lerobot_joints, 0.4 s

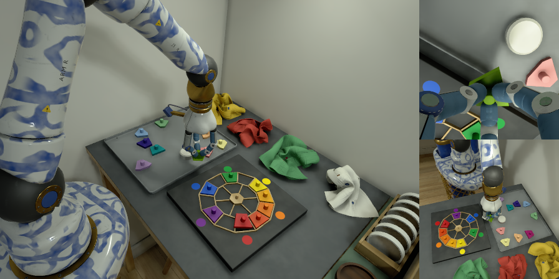R joints -7 24 -20 115 12 43 -7, 467 -66 74, 1 0 -100, 98 -22 1, 8, tips 0 -12 146, 10 6 146, -10 6 146. Torso joints 482. Base. Camera -47 -406 611, 67 40 -62, 55 -83 6
{"j1.pos": -7.3, "j2.pos": 23.9, "j3.pos": -19.9, "j4.pos": 114.6, "j5.pos": 12.2, "j6.pos": 43.0, "j7.pos": -7.3, "grip.pos": 5, "thumb_x.pos": 0.0, "thumb_y.pos": -11.6, "thumb_z.pos": 145.9, "index_x.pos": 10.3, "index_y.pos": 6.1, "index_z.pos": 146.2, "middle_x.pos": -10.2, "middle_y.pos": 5.9, "middle_z.pos": 146.0, "t1.pos": 482.2, "forward.pos": 0.0, "left.pos": 0.0, "turn_left.pos": 0.0}

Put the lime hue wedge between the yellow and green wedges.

{"j1.pos": 2.4, "j2.pos": 30.4, "j3.pos": -23.5, "j4.pos": 104.9, "j5.pos": 16.0, "j6.pos": 47.3, "j7.pos": -5.9, "grip.pos": 0, "thumb_x.pos": 0.0, "thumb_y.pos": -6.1, "thumb_z.pos": 143.2, "index_x.pos": 3.3, "index_y.pos": 1.6, "index_z.pos": 142.3, "middle_x.pos": -3.9, "middle_y.pos": 1.9, "middle_z.pos": 142.8, "t1.pos": 482.1, "forward.pos": 0.1, "left.pos": 0.1, "turn_left.pos": 0.0}
